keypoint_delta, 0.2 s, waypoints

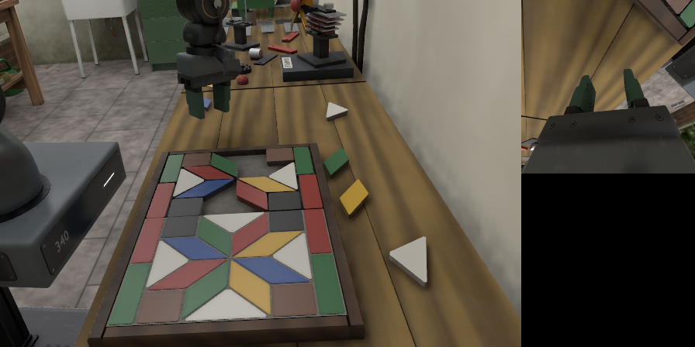R -117 314 805, -5 100 -7, -74 -9 -67, 47. Camera 365, -3 50 87, 100 6 0

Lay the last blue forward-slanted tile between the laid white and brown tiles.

R489501549502499504501502505
